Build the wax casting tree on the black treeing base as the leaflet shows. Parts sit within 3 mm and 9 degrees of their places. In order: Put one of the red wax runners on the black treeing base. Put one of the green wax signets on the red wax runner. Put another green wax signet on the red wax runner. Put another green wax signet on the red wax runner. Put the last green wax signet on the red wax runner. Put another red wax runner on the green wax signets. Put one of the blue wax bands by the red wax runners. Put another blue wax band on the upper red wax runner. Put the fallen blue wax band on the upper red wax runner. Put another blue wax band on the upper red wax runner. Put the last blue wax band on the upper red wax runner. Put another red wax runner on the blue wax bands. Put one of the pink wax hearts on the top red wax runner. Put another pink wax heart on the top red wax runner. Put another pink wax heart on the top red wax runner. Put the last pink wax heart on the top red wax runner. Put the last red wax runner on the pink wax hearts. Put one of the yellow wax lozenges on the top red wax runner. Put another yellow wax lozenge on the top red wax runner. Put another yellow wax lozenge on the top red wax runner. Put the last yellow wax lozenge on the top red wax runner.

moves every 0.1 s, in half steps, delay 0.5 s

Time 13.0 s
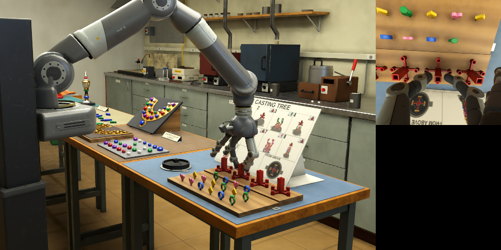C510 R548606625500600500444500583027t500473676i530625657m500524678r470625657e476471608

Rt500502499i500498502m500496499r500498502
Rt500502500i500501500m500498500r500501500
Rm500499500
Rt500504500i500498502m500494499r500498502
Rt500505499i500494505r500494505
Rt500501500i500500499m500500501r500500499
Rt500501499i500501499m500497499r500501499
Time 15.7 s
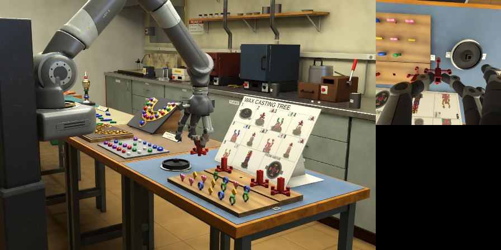C510 R507592658500600500444500583012t500480675i530605671m500515678r470605671e448451624

R493514506
hold
hold
hold
R499504497502500501500
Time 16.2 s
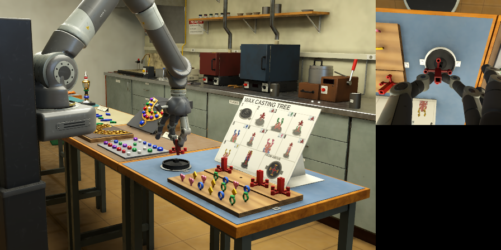C510 R490597672500600500444500583012t500480675i530605671m500516678r470605671e442451631

R497508497504500501500
R497510497
R498512499
R500514500
R502514501
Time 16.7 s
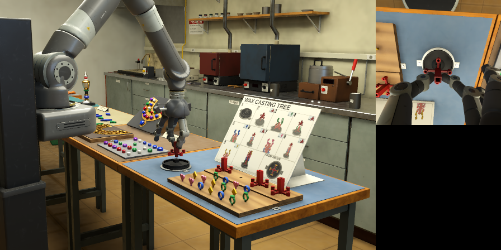C510 R490598672500600501444500583012t500480675i530605671m500516678r470605671e443452631

R502510501
R500506500
hold
hold
R500500500
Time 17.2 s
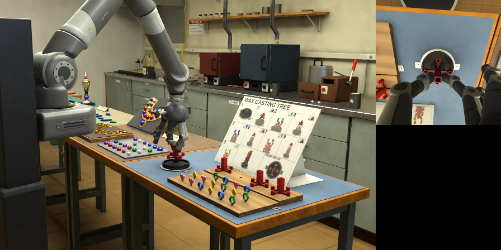C510 R489602672499600502444498583012t500480675i530605671m500516678r470605671e445453632

hold
Rt500502500m500496499
Rt500501500m500499500
Rt500499500m500501500
R500498500t500498500m500502500
R500496500t500496500m500503500
R500494500t500495500m500504500
R501490498i500509494m500506500r500509494
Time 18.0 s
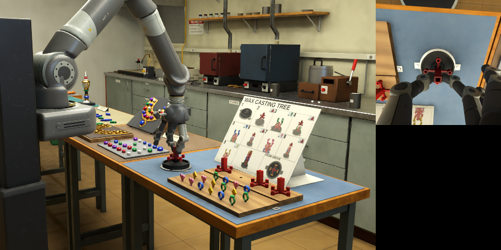C510 R489602672499600502444498583013t500480676i530605671m500516678r470605671e445454632

R501482496i500513491r500513491
R506476491i500513491r500513491
R520476471i500510493r500510493
R535482449i500507495m500501500r500507495
R550492429i500505496r500505496
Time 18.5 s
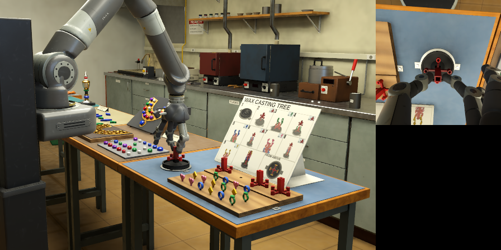C510 R489601672499600502444498583022t500475676i530607670m500521678r470607670e445453631

R560502414m500494498
R566508404m500478496
R571508397m500457493r500501499e533506466
R577508389m500435492
R562514409m500481496
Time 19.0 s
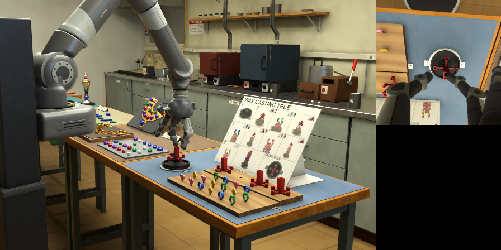C510 R495596663499600502444498583046t500474676i530623658m500543682r470623658e446450624

R558514420m500502501
R557516421m500509503
R550522427498502499500m500507502
R541526441
R526526463m500502501
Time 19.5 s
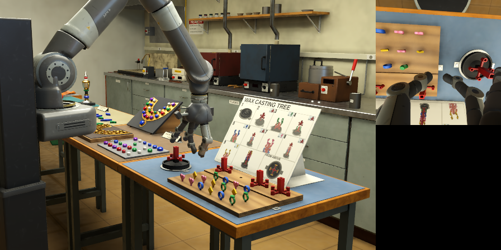C510 R513598638499600502444497583017t500474676i530624657m500514674r470624657e457451613

R514522482
R505512493
hold
R498500499
hold
